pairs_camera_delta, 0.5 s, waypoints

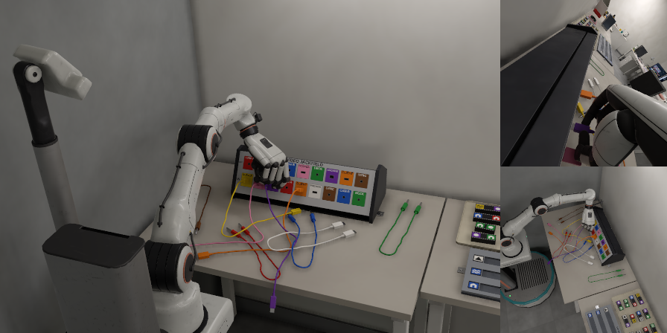R 65 73 2093, -6 92 39, 83 26 -49, 0, tips 23 53 153, 26 83 157, 9 64 89, -14 61 80, -31 59 72. Base. Camera 1178, -7 -87 -50

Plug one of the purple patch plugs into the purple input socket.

position x=+0 y=+0 z=+1 rotation rx=-0.5 ry=-0.5 rz=-0.3 thumb thumb_x=+2 thumb_y=+9 thumb_z=-4 index index_x=+2 index_y=-12 index_z=-5 middle middle_x=+0 middle_y=+0 middle_z=+0 ring ring_x=+0 ring_y=+0 ring_z=-1 little little_x=+1 little_y=+0 little_z=+0 | base forward=+0 left=+0 turn_left=+0.0
